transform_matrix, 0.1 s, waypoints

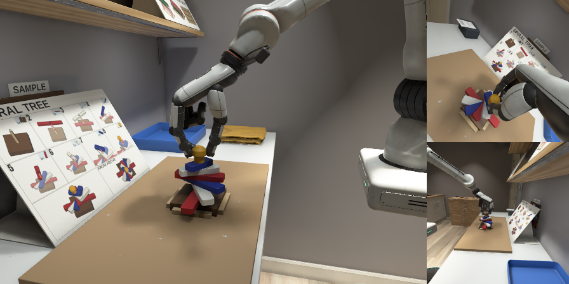R 568 324 159, -1 0 -100, 91 42 -1, 22, tips 27 42 177, 29 90 179, 5 80 176, -14 59 87, -31 57 79. Base. Camera 310 901 354, 35 -90 -28, -93 -36 0
matrix: -0.421 0.907 -0.005 0.568 0.907 0.421 -0.005 0.324 -0.002 -0.007 -1.000 0.159; gripper: 0.022; thumb: 0.027 0.042 0.177; index: 0.029 0.090 0.179; middle: 0.005 0.080 0.176; ring: -0.014 0.059 0.087; little: -0.031 0.057 0.079
base: 0.000 0.000 0.000

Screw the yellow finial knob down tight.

matrix: -0.421 0.907 0.000 0.568 0.907 0.421 -0.008 0.324 -0.007 -0.004 -1.000 0.159; gripper: 0.029; thumb: 0.030 0.038 0.177; index: 0.028 0.095 0.178; middle: 0.000 0.083 0.177; little: -0.030 0.057 0.079
